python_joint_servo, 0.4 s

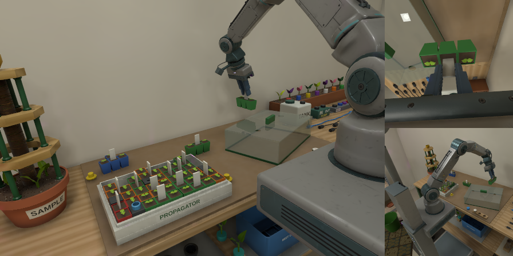R joints 18 44 13 81 -36 58 -78, 649 -181 979, 0 -36 -93, 100 -2 0, 19. Torso joints 558. Camera -148 527 1206, 83 -45 -34, -50 -86 -7
arm.servo_j([0.315, 0.772, 0.228, 1.418, -0.626, 1.005, -1.354])
arm.gripper.move(0.019)
torso.move(0.558)

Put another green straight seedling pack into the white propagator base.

arm.servo_j([0.177, 0.659, 0.232, 1.659, -0.626, 0.949, -1.143])
arm.gripper.move(0.017)
